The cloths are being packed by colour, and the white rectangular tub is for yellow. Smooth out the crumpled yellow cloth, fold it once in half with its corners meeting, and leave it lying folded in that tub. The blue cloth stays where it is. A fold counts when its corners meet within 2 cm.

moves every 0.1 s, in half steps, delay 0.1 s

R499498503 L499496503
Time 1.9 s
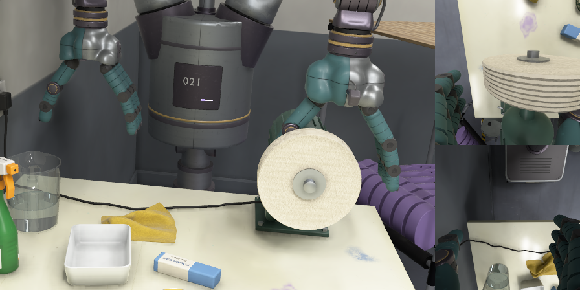C519 R429610611500600501600500493202t500381732i537616735m500616735r463616735e412419651 L568600522500600500400500507202t500620732i537383734m500383734r463383734e575450615

Ri500504499r500504499
Ri500517493r500517493
R501496502i500528487r500528487
Ri500537478r500537478
hold
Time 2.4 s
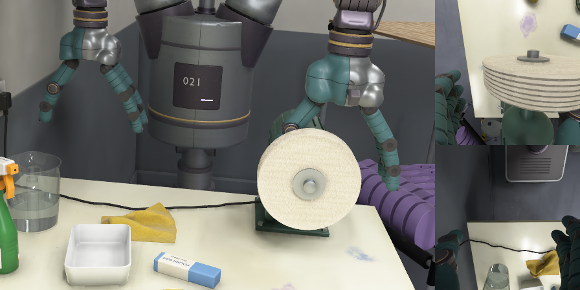C519 R429610611500600501600500493202t500381732i537637726m500616735r463637726e412419651 L568600522500600500400500507202t500620732i537383734m500383734r463383734e575450615

Ri500520485r500520485
Ri500511491r500511491
hold
hold
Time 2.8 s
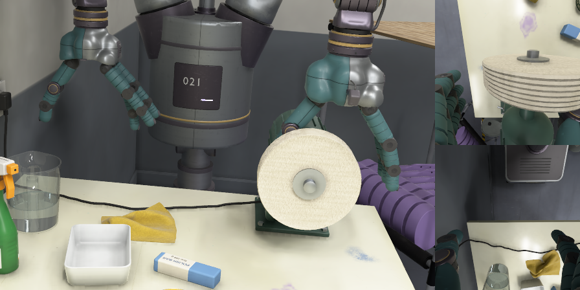C519 R429610611500600501600500493202t500380732i537662708m500616735r463662708e412419651 L568600522500600500400500507202t500620732i537383734m500383734r463383734e575450615

Li500497499r500497499
Li500483493r500483493
Li500472487r500472487
Li500462478r500462478
Li500477485r500477485
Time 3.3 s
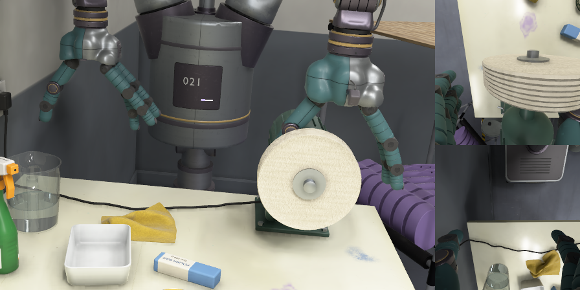C519 R429610611500600501600500492202t500381732i537664707m500616735r463664707e412419651 L568600522500600500400500507202t500620732i537368729m500383734r463368729e575450615

Li500480485r500480485
Li500489491r500489491
hold
Lt500499500m500501500
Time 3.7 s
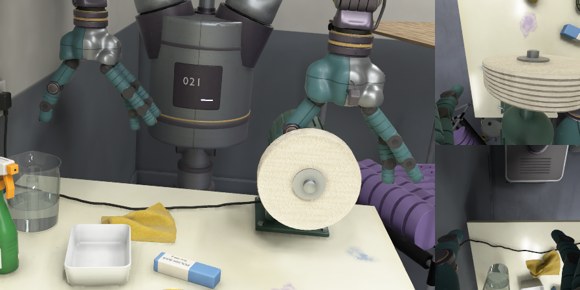C519 R429610611500600501600500493202t500381732i537664707m500616735r463664707e412419651 L568600522500600500400500507202t500620732i537338709m500383734r463338709e575450615

R505498501t500506500m500494500 L500486504t500494500m500506500
R515498498t500512500m500489500 L501468506t500488500m500512500
R534496494m500489500 L502436511t500489500m500512500
R551496492t500510499m500489499 L500406516t500490500m500511500
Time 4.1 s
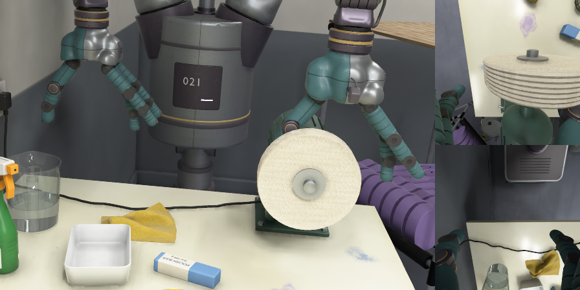C519 R430610610500600501600500492196t500386732i537664707m500610735r463664707e413419650 L568598522500600500400500507196t500614732i537338709m500390735r463338709e575448616

R561496490t500507499m500489499 L496386516t500493500m500511500
R563498489t500506500m500489500 L488382516t500494500m500511500
R552498486t500506500m500488500 L466396513t500494499m500511499
R538498485t500507500m500487500 L437414506t500493499m500511500
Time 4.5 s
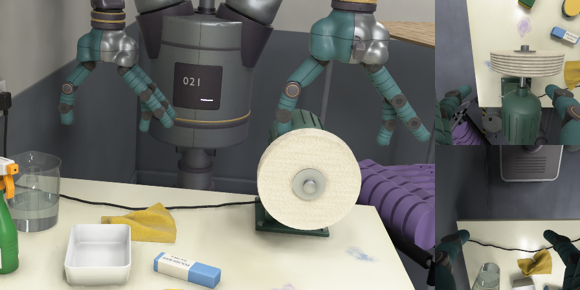C519 R441610608500600501600501492171t500397732i537664707m500596734r463664707e421419647 L568578525500600499400500507170t500603733i537338709m500404735r463338709e575436624

R521496484499498498500t500508500m500488500 L405434499t500492499m500512500e459492496
R509494483t500508500m500488500 L384448495t500492500m500513500
R503494485499496498500t500508500m500488500 L375454496t500491500m500512500
R501494486497492499500t500509500m500488500 L374456499t500491500m500512500
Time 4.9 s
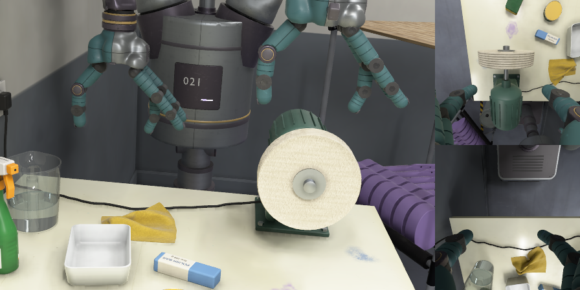C519 R447609604499600501600501493148t500405732i537664707m500582734r463664707e424420645 L552563525500600499400500506148t500595732i537338709m500418735r463338709e568430627

R503492485496488500500t500509500m500488500 L376454497503500501500t500491500m500512500
R504492484495486499500t500510500m500495500 L378458496504500500500t500491500m500512500
R509496479495484499500t500510500m500495500 L376470497505500501500t500490500m500512500
R508500474496484500500t500510500m500496500 L374482498505502501500t500490500m500512500
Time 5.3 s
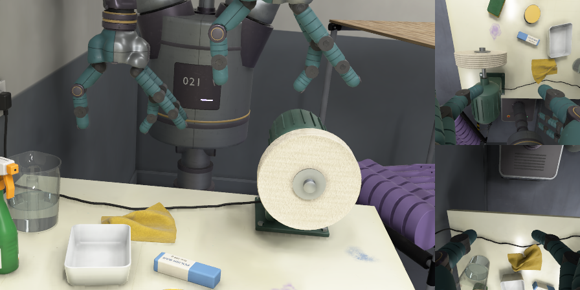C519 R447609601500600499600500501125t500414732i537664707m500568734r463664707e423421645 L527555524501600501400500506124t500585732i537338709m500433734r463338709e554430625

R512504468496482500500t500511500 L375504500505502501500t500489500m500512500e433548464
R515508462496482500500t500511500 L382526503505500501500t500489500m500512500
R518514455495482499500t500510500 L395554505505500501500t500490500m500512500
R524520449495482499500t500499500m500495500 L406574506505500501500t500489500m500512500
